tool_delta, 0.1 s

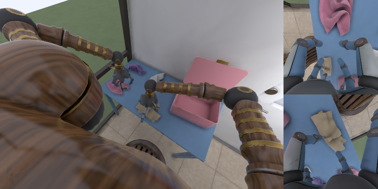R 55 780 369, 0 100 0, -93 0 36, 71, tips 0 -51 179, 146 0 158, 0 40 179, -146 0 158. L -159 714 548, 0 100 0, -18 0 98, 80, tips 0 50 179, 49 0 179, 0 -50 178, -50 0 179. Base. Head 35 58. Camera 1683, 0 85 53, 100 0 0

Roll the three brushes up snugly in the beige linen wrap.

R500501506500500507487t500512500i500500501m500497500r500500499 L500500500500500500501t500500500i500500500m500500500r500500500 B500500500 E499500
